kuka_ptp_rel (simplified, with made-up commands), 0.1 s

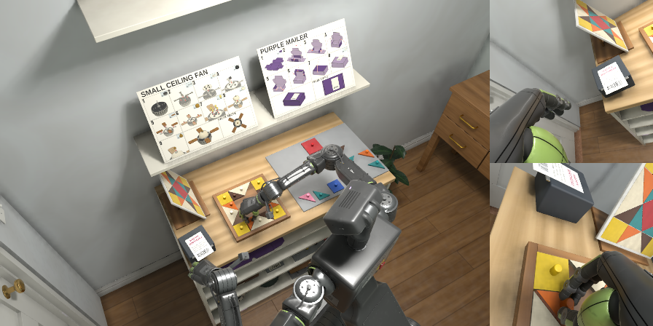R joints 82 22 -93 99 59 -54 40, 485 45 862, -1 0 -100, 70 71 -1, 6, tips 15 35 124, 24 56 125, 7 57 126, -10 41 59, -21 41 53. L joints 89 99 -45 125 99 -93 28, 310 399 1123, -1 -1 -100, -100 0 1, 96, tips 15 12 123, 21 -106 124, 4 -106 125, -13 -107 122, -28 -104 102. Torso joints 373. Base. Camera -173 638 2400, 46 -41 -79, -72 -70 -5

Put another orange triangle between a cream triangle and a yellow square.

R: PTP_REL {A1 -0.07, A2 -0.04, A3 -0.02, A4 0.10, A5 -0.16, A6 -0.03, A7 0.17}
R: GRIP(0.0)
R: SET_middle({middle_x -0.8, middle_y -0.3, middle_z -1.6})
